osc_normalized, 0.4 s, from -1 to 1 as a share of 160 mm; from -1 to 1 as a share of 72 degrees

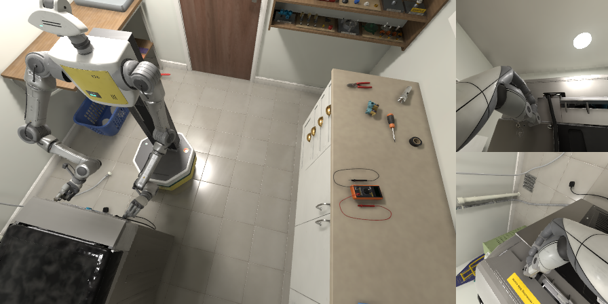R 621 -216 -12, 93 -34 9, -7 -41 -91, 0, tips 18 42 123, 19 59 124, 7 47 79, -11 43 71. L 642 171 -11, 93 -35 7, -9 -42 -90, 0, tips 18 -41 123, 20 -58 124, 7 -47 80, -11 -44 71. Base. Camera 708 713 1090, -44 -7 -90, -17 99 1

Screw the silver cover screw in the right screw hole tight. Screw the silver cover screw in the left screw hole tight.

[0.005, 0.003, 0.006, 0.053, 0.000, 0.000, 1.00, 0.000, 0.010, -0.002, 0.000, 0.000, 0.000, 0.001, -0.001, -0.018, 0.000, 0.006, -0.014, 0.000, 0.001, 0.001, 0.057, -0.008, 0.000, 1.00, 0.007, -0.103, -0.050, 0.019, 0.092, -0.061, 0.001, 0.000, -0.031, 0.000, 0.001, -0.032, 0.000, 0.000, 0.000]
